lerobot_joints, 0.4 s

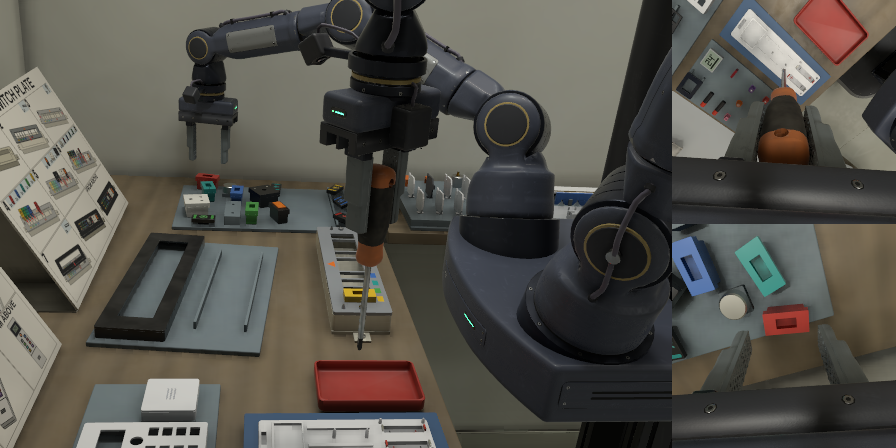R joints 30 56 -1 39 -17 75 76, 571 -539 83, 0 0 -100, 97 -23 0, 56. L joints -41 1 -35 105 -20 77 -41, 364 251 281, 0 0 -100, -79 -61 1, 33. Torso joints 506. Base. Camera 481 869 529, -12 -91 -38, -99 10 7
{"right_j1.pos": 30.3, "right_j2.pos": 55.9, "right_j3.pos": -0.6, "right_j4.pos": 38.8, "right_j5.pos": -17.2, "right_j6.pos": 75.5, "right_j7.pos": 75.7, "right_grip.pos": 51, "left_j1.pos": -41.3, "left_j2.pos": 1.0, "left_j3.pos": -34.8, "left_j4.pos": 105.5, "left_j5.pos": -19.6, "left_j6.pos": 76.9, "left_j7.pos": -40.9, "left_grip.pos": 30, "t1.pos": 505.8, "forward.pos": 0.0, "left.pos": 0.0, "turn_left.pos": 0.0}

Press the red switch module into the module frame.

{"right_j1.pos": 30.8, "right_j2.pos": 57.7, "right_j3.pos": -0.7, "right_j4.pos": 38.2, "right_j5.pos": -17.1, "right_j6.pos": 74.2, "right_j7.pos": 75.5, "right_grip.pos": 51, "left_j1.pos": -41.3, "left_j2.pos": 1.0, "left_j3.pos": -34.8, "left_j4.pos": 105.4, "left_j5.pos": -19.6, "left_j6.pos": 77.0, "left_j7.pos": -40.9, "left_grip.pos": 0, "t1.pos": 505.8, "forward.pos": 0.1, "left.pos": 0.0, "turn_left.pos": 0.0}
